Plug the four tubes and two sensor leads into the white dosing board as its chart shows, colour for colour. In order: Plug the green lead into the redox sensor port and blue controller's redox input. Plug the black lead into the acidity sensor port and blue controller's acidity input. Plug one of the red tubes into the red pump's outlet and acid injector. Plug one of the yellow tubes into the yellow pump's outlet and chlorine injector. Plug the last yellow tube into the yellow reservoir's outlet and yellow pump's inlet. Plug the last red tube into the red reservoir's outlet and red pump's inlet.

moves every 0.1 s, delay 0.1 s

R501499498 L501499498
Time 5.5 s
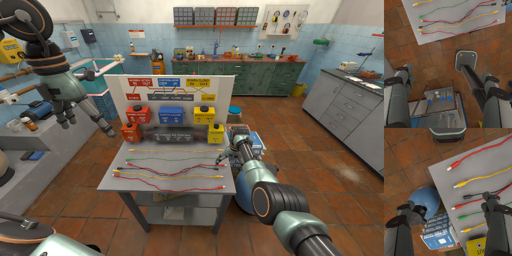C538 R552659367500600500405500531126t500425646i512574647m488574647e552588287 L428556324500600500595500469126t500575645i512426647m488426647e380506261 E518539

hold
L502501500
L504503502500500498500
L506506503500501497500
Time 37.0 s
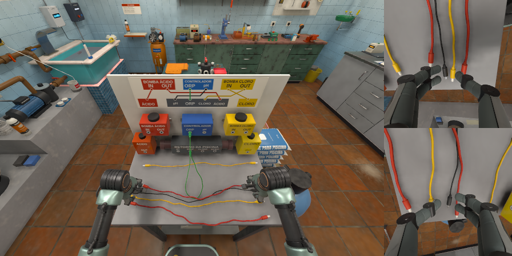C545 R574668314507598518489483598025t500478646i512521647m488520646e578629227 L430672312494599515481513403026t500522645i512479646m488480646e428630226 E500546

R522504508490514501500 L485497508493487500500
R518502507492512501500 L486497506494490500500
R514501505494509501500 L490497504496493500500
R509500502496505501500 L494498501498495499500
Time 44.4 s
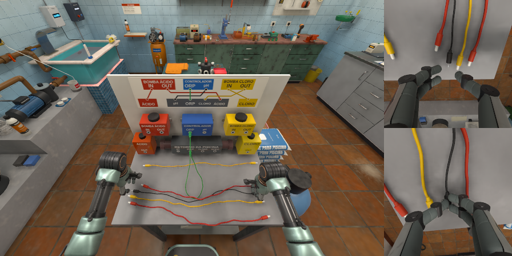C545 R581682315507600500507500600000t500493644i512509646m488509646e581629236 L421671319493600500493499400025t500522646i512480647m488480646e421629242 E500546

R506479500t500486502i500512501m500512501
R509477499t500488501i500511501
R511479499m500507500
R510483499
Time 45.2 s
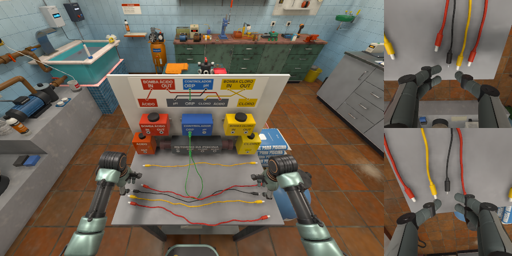C545 R586671315507600500507500600025t500479646i512520647m488520646e590625237 L421671319493600500493499400025t500522646i512480647m488480646e421629242 E500546

hold
R493506499500501500500 L506506499500502500500
R487513500500503499500 L512512498501503500500
R485517500500503499500 L515517498501504499500
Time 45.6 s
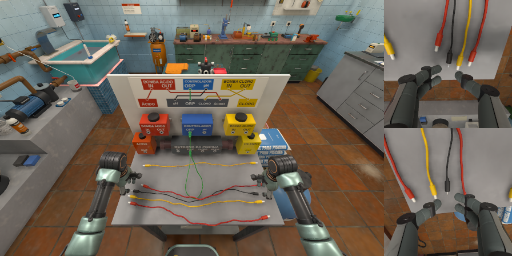C545 R586671315507600499507500600025t500479646i512520647m488520646e589626237 L421671319493600500493500400025t500522646i512480647m488480646e422630241 E500546

R487518500501503500500 L512518498500504499500
R491519500 L507518499
R497517499500501500500 L503517499
R500515499 L501515499501500500500
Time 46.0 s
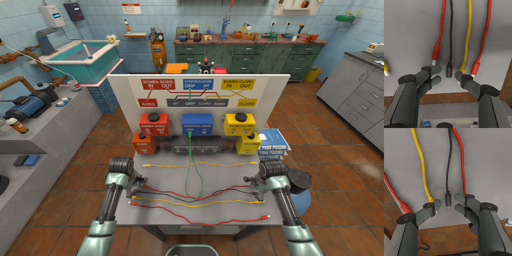C545 R579680316507600499512500599025t500479646i512520647m488520646e579629237 L427679319494600500488500401025t500522646i512480647m488480646e429631240 E500546

R500513499 L501513499
R499507499
L500503498
hold
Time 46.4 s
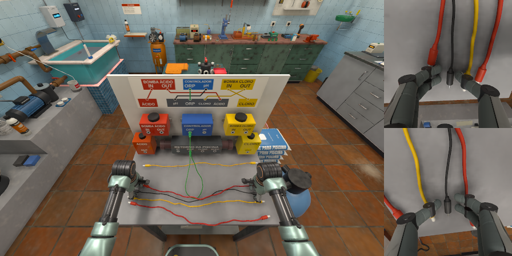C545 R579684316507600500512500599024t500479645i512519646m488520646e578630237 L427684319493600501488501401025t500522646i512481646m488480646e430631239 E500546

R500503498i500501501
hold
Rt500499500
Ri500502501
hold
Rt500503500i500498501m500496500 Lt500496500i500503500m500504500
Rt500504501i500497501m500495500 Lt500495500i500504500
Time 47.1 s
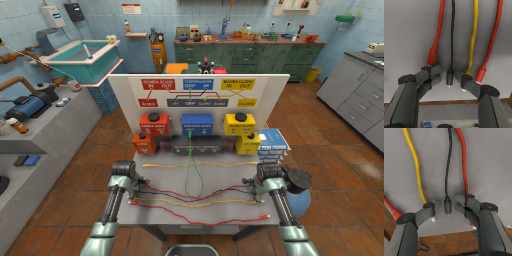C545 R579684316507600500512499599024t500479645i512520646m488520646e578630237 L427684320494600502488501401025t500522645i512480646m488480646e430631239 E500546

Lm500504500
Rt500504500i500496500m500495500 Lt500495500i500504500m500505500
Rt500506500i500495500m500495500 Lt500495500i500504500
Ri500495500m500495500 Lm500504500
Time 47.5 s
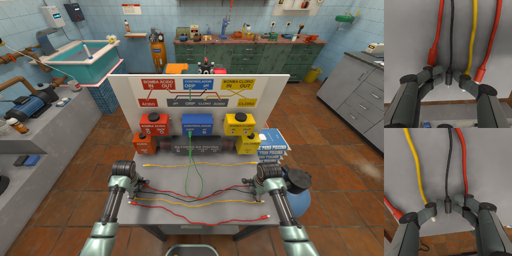C545 R579684316507600500512499599018t500482646i512518647m488516647e578630237 L427684319494600501488501401017t500518645i512483646m488484646e430631240 E500546

R500503499t500505500m500495500 Lt500495500i500504500m500505500
Rt500501500i500496500m500500499 Lt500501500i500504501m500500501
Ri500495500m500500499 Lt500501500m500499500
Li500504501
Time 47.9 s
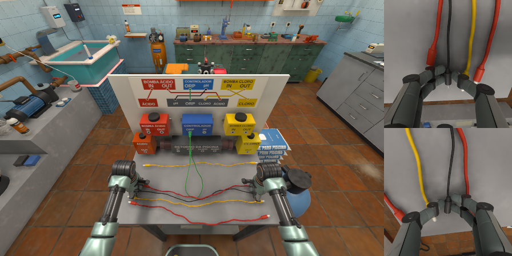C545 R579684316507600499512500599011t500485646i512514646m488512647e578630238 L427684319494600501488500401011t500515646i512487646m488487647e430631240 E500546

Ri500496500 Li500505500
Ri500496500m500501500 Li500505500
Rt500507498i500496499m500496499 Li500502500
Rt500520490i500487494m500486494 Lt500487494i500508496m500510496
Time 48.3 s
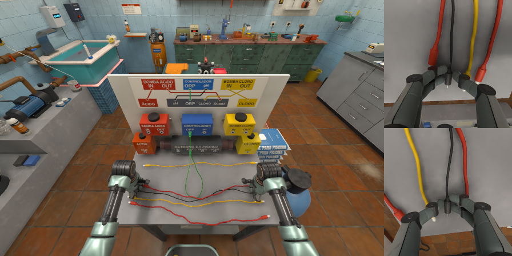C545 R579684316507600499512500599011t500484646i512510646m488513646e578630237 L427684320494600502488501401011t500517646i512491647m488486647e430631240 E500546

Rt500531482i500479489m500477489 Lt500474487i500517491m500520491
Rt500533479i500475486m500474487 Lt500466479i500525486m500526486
Rm500475487 Lt500468481m500525487
hold
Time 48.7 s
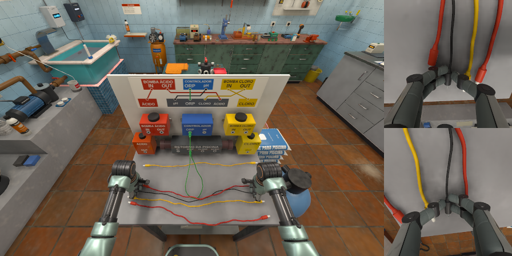C545 R579684316507600499512500599006t500487644i512509645m488512646e578630237 L427685319494600502488501401006t500514644i512493645m488488646e430631239 E500546

Lt500470481
hold
hold
hold
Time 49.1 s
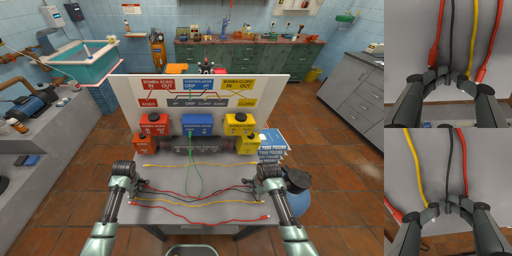C545 R579685316507600500512500599005t500488644i512509645m488511646e578630237 L427685319494600502488501401005t500513644i512492645m488488646e430631239 E500546

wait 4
R500501498 L500501498
R500496497 L500496498
R500490496 L500490496
R500482495 L499482495
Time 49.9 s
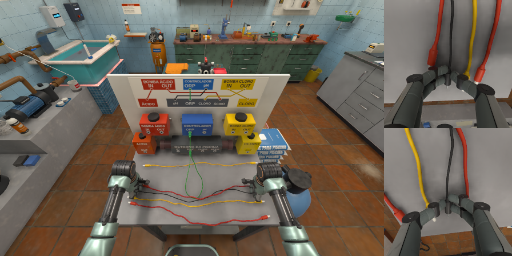C545 R579684315507600499512500599005t500488644i512509645m488511646e578630237 L427684319494600501488500401005t500512644i512492646m488488646e430631239 E500546

R500479494 L500478494
R500482495 L500481495
R500487497 L500487497
R500493499 L499493499
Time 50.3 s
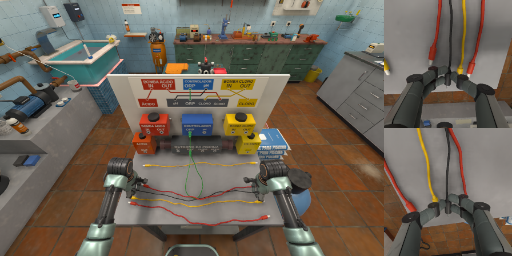C545 R579676314507600499512500599005t500488644i512509645m488511646e580629236 L427676317494600501488501401005t500512644i512492646m488488646e428631238 E500546

hold
R500499499
hold
R499499499
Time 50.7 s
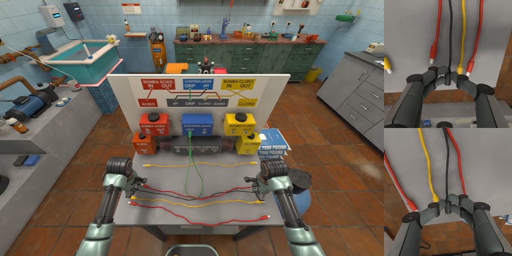C545 R579675313507600499512500599005t500488644i512509645m488511646e581629235 L427675317494600501488500401005t500512644i512492646m488488646e428631238 E500546

R496496501502497499500 L503499501501503500500
R491493504503493499500 L507498504502505500500
R486489507505489500500 L511497507504508500500
R481486511507486500500 L514496509505511499500
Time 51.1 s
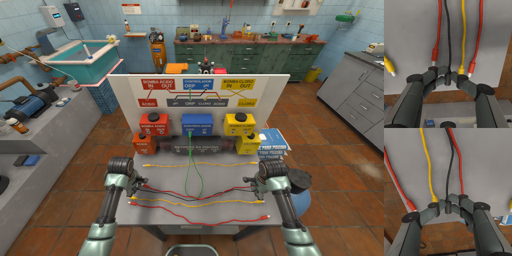C545 R577673315508600502505497600005t500488644i512509645m488511646e579629235 L429675318494600503483502402005t500512644i512492646m488488646e430631238 E500546

R479484512508484500500 L516496510506514499500
R478483512508483500500 L517496511506515498500
R478483511508483501500 L517497511506514498500
R478484511508483502500 L518497512506514497500
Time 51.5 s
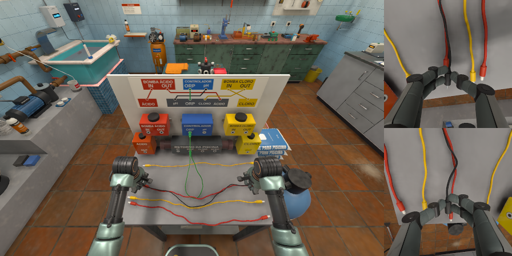C545 R568667321505599515482486597005t500488644i512509645m488511646e570631235 L436673323497599512464510407005t500512644i512492646m488488646e436632238 E500546

R478483512508483502500 L519497512506515497500
R478483512508482502500 L518497512506515497500
R478483512507482503500 L518497511506514496500
R477483512507483504500 L517498511505515496500
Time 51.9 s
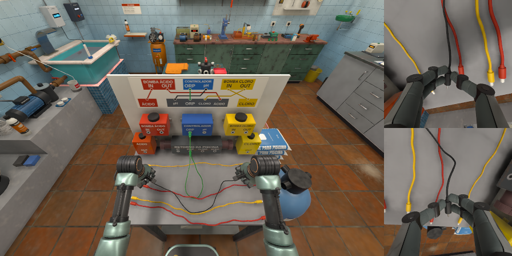C545 R558660326497596527458474587005t500488644i512509645m488511646e562632236 L444672329505598521445520419005t500512644i512492646m488488646e441632239 E500546

R478483512507484504500 L517498512505515496500
R478482512507483505500 L518498512505515496500
R478483512506483505500 L518499512505514495500
R478483512506483505500 L518499512504514495500
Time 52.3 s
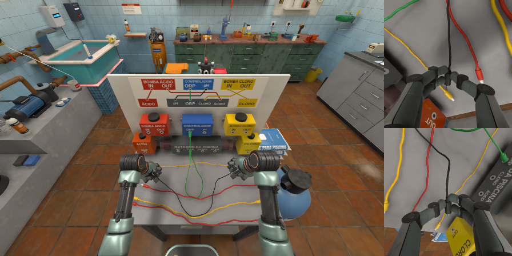C545 R549653332483593534441463572005t500488644i512509645m488511646e559632239 L452672334516596525431529434005t500512644i512492646m488488646e443632241 E500546

R478483512506483506500 L517499512504514495500
R479483513506482506500 L517499513504515495500
R480484513505483506500 L516499512504515495500
R479483513504484507500 L516499513503514494500
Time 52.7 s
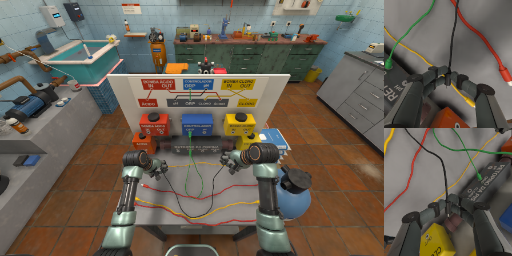C545 R540647337469588535429454554005t500488644i512509645m488511646e558631246 L458672339526593526422536449005t500512644i512492646m488488646e444631246 E500546

R479483514504483507500 L516499513503514494500
R479484514504483507500 L516499513503515494500
R480484514504483507500 L516499513502515494500
R480484515503483508500 L516499513502514494500
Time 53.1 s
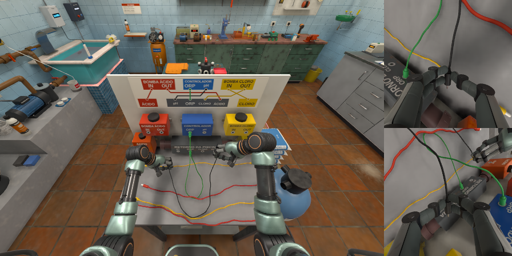C545 R531640343453583530423445533005t500488644i512509645m488511646e558629255 L466672345539589523416545468005t500512644i512492646m488488646e443630253 E500546

R481485516502483508500 L515499514502514494500
R482485517502483508500 L515499515501514494500
R482485519502484508500 L513499517501513494500
R484487520501485507500 L511500518501512495500
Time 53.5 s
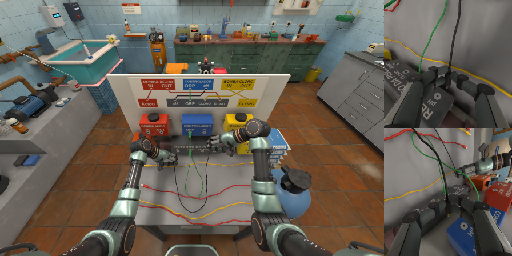C545 R522634350437576519425435511005t500488644i512509645m488511646e559625268 L472672352551585515416553487005t500512644i512492646m488488646e442627263 E500546

R488490519500489505500 L508500517501508497500
R493493517500494503500 L505499514500504498500
R497496509 L502498507
R499498501
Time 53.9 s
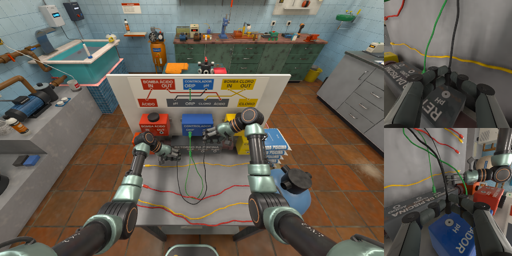C545 R517629358429570508429429498005t500488644i512509645m488511646e558619279 L476672359557582508418557498005t500512644i512492646m488488646e442622273 E500546

R500499498501500500500
R500499498
hold
hold
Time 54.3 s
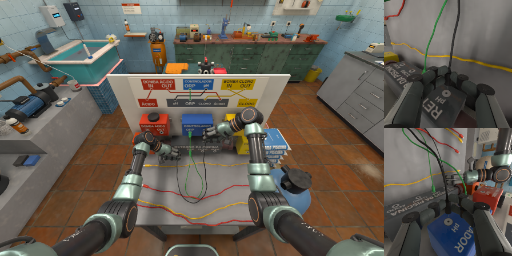C545 R517629359429570508429429498005t500488644i512509645m488511646e558618280 L476672359557582509418557498005t500512644i512492646m488488646e442622274 E500546

hold
hold
hold
hold
hold
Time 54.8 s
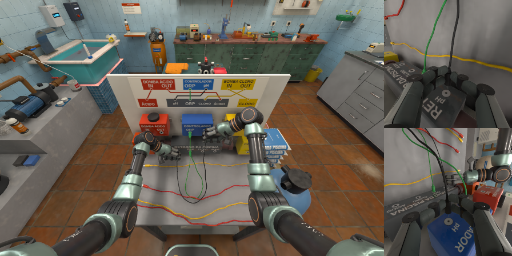C545 R517629359429570509429429498005t500488644i512509645m488511646e558618280 L476672359557582509418557498005t500512644i512492646m488488646e442622274 E500546

L501499498
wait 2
L500498499
hold
R500499501 L500498501500501500500
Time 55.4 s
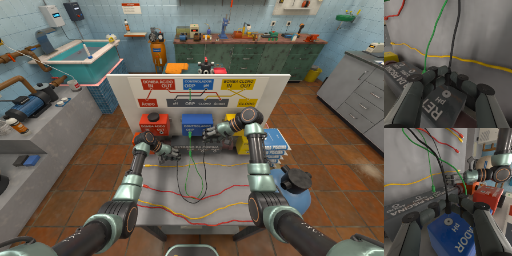C545 R517629359429570509429429498005t500488644i512509645m488511646e558618280 L477672359557582508418557498005t500512644i512492646m488488646e442622274 E500546

R500499505 L500498505
R501499507500499500500 L501499508
R501499507 L501499508
R500499506 L500499506
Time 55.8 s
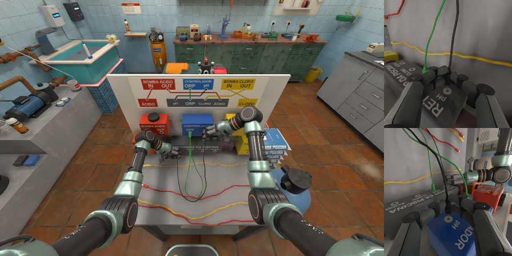C545 R517629361429570508429429497005t500488644i512509645m488511646e558617282 L477672362557582508418557499005t500512644i512492646m488488646e442620277 E500546

R500499505 L499498505
R500499505 L499498505
R500498505 L500498505
R501498505 L500497505
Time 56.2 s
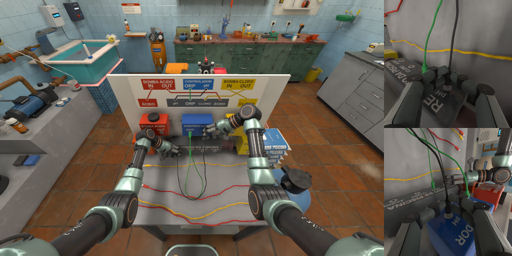C545 R517629364429570508430429497005t500488644i512509645m488511646e558615284 L477672364557582508418557499005t500512644i512492646m488489646e442618279 E500546

hold
L500498502
hold
hold
R500499504 L500498504
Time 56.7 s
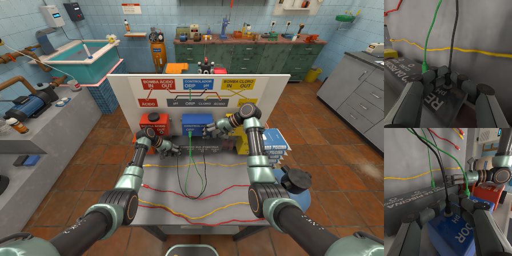C545 R517629365429570508429429497005t500488644i512509645m488511646e558614285 L477672365557582507418557499005t500512644i512492646m488489646e442617281 E500546

R500499507 L500498508
R500499510 L500498511501500500500
R501499511500501500500 L500497512
R501499510 L500498510
